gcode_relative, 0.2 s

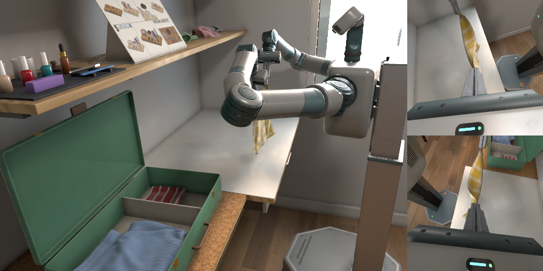R 465 -88 360, -12 57 -81, 98 21 0, 2. L 408 173 357, 12 -58 -81, -99 -6 -10, 2. Base. Camera -126 1422 738, 51 -77 -38, -85 -52 -7

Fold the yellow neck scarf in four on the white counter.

T1 G91 G1 X4.7 Y-2.6 Z-1.8 A0.0 B0.0 C0.0 S1.6
T2 G91 G1 X5.5 Y-1.7 Z-1.9 A0.0 B0.0 C0.0 S0.2
